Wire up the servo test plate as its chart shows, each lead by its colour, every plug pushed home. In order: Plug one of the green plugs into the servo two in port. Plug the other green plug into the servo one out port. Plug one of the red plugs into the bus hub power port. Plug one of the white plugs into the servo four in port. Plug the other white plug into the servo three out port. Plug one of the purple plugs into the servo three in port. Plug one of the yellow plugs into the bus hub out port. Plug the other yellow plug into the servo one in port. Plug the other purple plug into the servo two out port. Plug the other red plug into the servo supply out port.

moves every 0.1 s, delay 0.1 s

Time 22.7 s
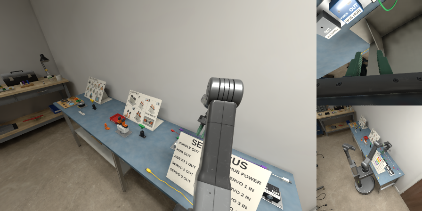C529 R567634390454580461542481411031e556538343

B502562499
B502560500
B501554500
B501546500
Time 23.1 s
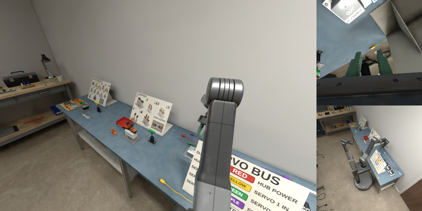C529 R568634389455580461542481411031e559538341

B501537500
B500526500
B500513500
hold
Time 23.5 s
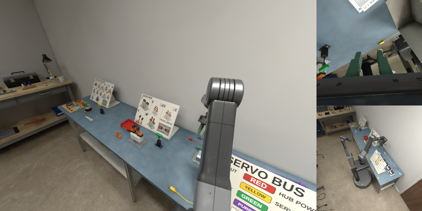C529 R568635389455580461542481411031e558537342

hold
hold
hold
hold
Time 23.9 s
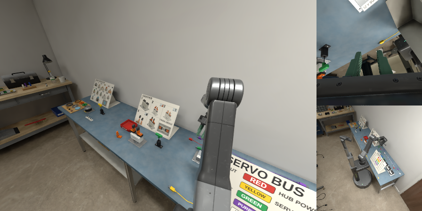C529 R567634390454580461542481411031e556538343

hold
R500500499500501500500
R501501499498505499500
R504503500496512497500
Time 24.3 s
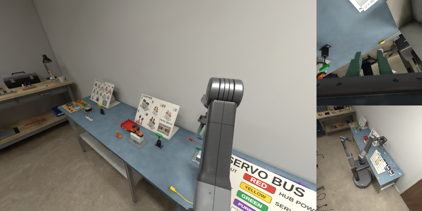C529 R567635390454580462540480411031e556538343

R507506502493522496500
R509508503489532495500
R511510503486537494500
R511510504484539495500
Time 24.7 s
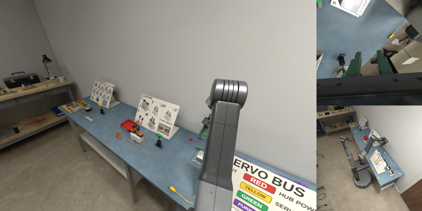C529 R571638391446579470502466406031e560539343

R511510504482539496500
R512510504482539497500
R512511504481539498500
R511510504480538500500
